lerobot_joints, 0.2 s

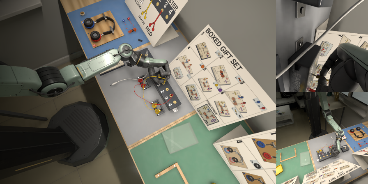R joints 15 26 58 -73 -53 10, 662 -370 846, -27 -88 -39, 95 -30 0, 0, tips 21 44 129, 25 63 131, 9 54 77, -14 51 69. Torso joints 667. Camera 367 -433 1532, 22 19 -96, 67 -75 0
{"j1.pos": 14.8, "j2.pos": 25.5, "j3.pos": 57.6, "j4.pos": -72.6, "j5.pos": -52.9, "j6.pos": 9.5, "grip.pos": 0, "thumb_x.pos": 21.4, "thumb_y.pos": 43.7, "thumb_z.pos": 128.7, "index_x.pos": 24.9, "index_y.pos": 63.3, "index_z.pos": 131.4, "middle_x.pos": 8.6, "middle_y.pos": 53.9, "middle_z.pos": 77.1, "ring_x.pos": -13.6, "ring_y.pos": 51.4, "ring_z.pos": 68.5, "t1.pos": 667.2}

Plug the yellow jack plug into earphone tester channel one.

{"j1.pos": 14.8, "j2.pos": 25.3, "j3.pos": 57.2, "j4.pos": -72.9, "j5.pos": -52.8, "j6.pos": 10.0, "grip.pos": 0, "thumb_x.pos": 25.4, "thumb_y.pos": 64.7, "thumb_z.pos": 116.7, "index_x.pos": 29.9, "index_y.pos": 43.3, "index_z.pos": 117.3, "middle_x.pos": 8.6, "middle_y.pos": 53.9, "middle_z.pos": 77.0, "ring_x.pos": -13.6, "ring_y.pos": 51.4, "ring_z.pos": 68.9, "t1.pos": 667.1}
